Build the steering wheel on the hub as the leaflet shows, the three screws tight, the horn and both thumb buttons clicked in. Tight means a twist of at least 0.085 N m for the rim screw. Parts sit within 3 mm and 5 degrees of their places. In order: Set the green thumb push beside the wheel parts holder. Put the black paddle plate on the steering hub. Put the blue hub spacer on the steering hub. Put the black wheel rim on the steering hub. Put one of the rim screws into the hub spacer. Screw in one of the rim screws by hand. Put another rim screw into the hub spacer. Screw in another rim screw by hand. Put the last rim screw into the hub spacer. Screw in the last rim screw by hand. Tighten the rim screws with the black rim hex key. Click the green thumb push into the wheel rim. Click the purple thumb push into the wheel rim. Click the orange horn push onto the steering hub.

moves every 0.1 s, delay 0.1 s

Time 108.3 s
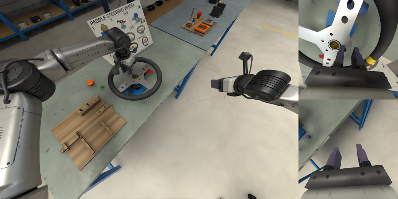C563 R581600323487576563598500521044e646566237 L467611350500600500407500536023e409559292 E500563

L455493468499461500500e453488474
L453495467499459500500
L453499467499458500500
L452506466499458500500
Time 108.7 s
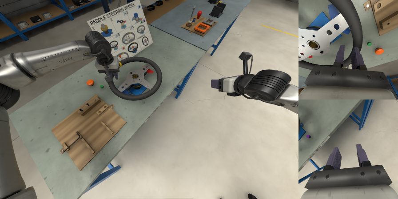C563 R581600323486576563598500521044e646566237 L449609337500600500401500483023e389555281 E500563

L453510467500459500500
L454515467500460500500
L456517468499460500500e465506461
L457519469499461500500
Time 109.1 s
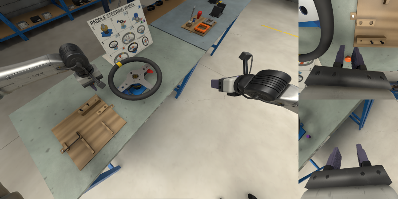C563 R581600323486576563598500521044e646566237 L430612323500600501428500431023e371558266 E500563

L459518471499464500500
L468520477500471500500
L478521484500480500500
L489522492500490501500
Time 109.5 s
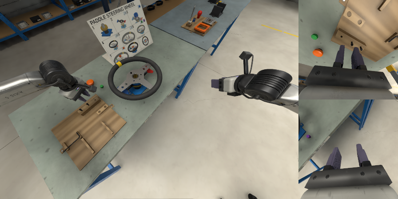C563 R581600323486576563598500521044e646566238 L413620311500600500471500404023e360561251 E500563

L496521498
L500513500
hold
L500500500500500500500
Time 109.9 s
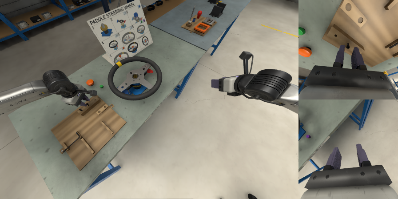C563 R581600323487576563598500521044e646566237 L410628309500600500480500402023e358565249 E500563

hold
hold
hold
hold
L500506501500500499500
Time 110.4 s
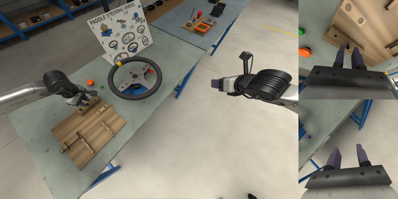C563 R581600323487576563598500521044e646566237 L410628309500600500480500402023e358565249 E500563

L499512501
L499513501
L500509500
L501505500
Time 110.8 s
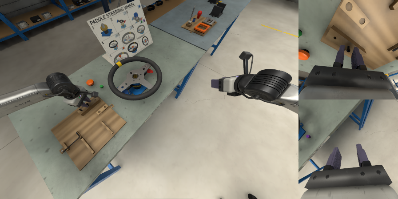C563 R581600323487576563598500521044e646566237 L410632310500600500480500402023e358566249 E500563

L500503500
L500502500
hold
L500500500500500500478
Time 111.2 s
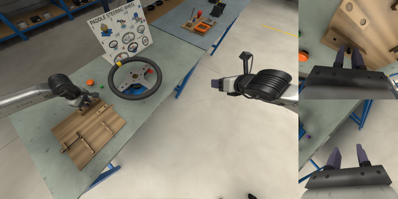C563 R581600323487576563598500521044e646566237 L410633310500600500480500402023e359566249 E500563

hold
hold
hold
hold
hold
